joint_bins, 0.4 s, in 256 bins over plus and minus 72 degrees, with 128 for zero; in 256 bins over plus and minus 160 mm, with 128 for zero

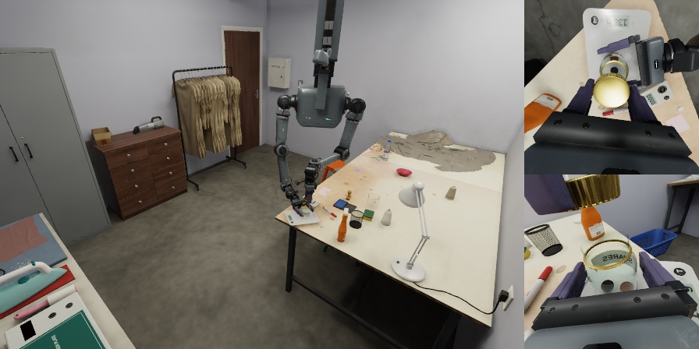R joints 17 5 -110 25 60 12 -106, 405 -25 61, 75 63 -20, 64 -77 0, 94. L joints 8 -6 -43 81 29 -91 116, 398 -24 166, 2 0 -100, -98 -22 -1, 60. Torso joints 634. Base. Camera 1926 -64 1125, -87 -16 -46, -18 98 1

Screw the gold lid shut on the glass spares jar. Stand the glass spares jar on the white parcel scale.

128 128 128 129 128 128 128 149 128 124 131 120 126 134 127 136 128 128 128 128
